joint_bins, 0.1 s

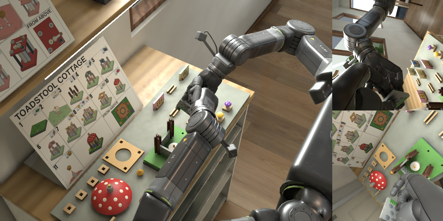R joints 77 46 -64 121 84 -56 157, 430 7 1128, 9 99 -6, 38 -9 -92, 30, tips 16 16 107, 16 78 108, 6 43 68, -10 43 59, -22 41 54. L joints 98 46 -80 134 61 -47 3, 391 2 1132, 65 -20 -73, 4 97 -22, 2, tips 15 -37 124, 24 -54 126, 7 -55 125, -10 -42 58, -22 -41 52. Torso joints 309. Base. Camera 41 686 2014, 35 -55 -76, -84 -54 0

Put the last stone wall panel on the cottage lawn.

128 129 128 128 129 128 127 89 128 128 128 128 128 128 128 128 130 128 127 130 129 127 131 128 128 128 128 128 128 128 0 128 128 128 128 128 128 128 128 128 128 128 128 128 128 128 128 128 128 128
